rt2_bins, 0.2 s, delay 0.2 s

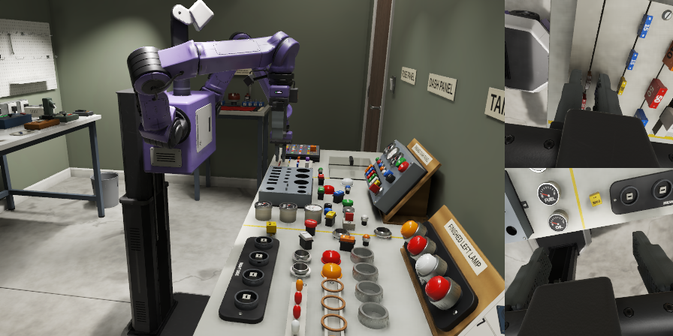R 431 -311 304, 0 0 -100, 0 -100 0, 94. L 375 352 43, 0 0 -100, 100 0 0, 18. Base. Camera 535 -1384 520, -16 94 -29, 99 17 1

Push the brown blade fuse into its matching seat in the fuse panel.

0 128 128 128 128 128 128 0 128 128 128 128 128 128 207 128 128 128
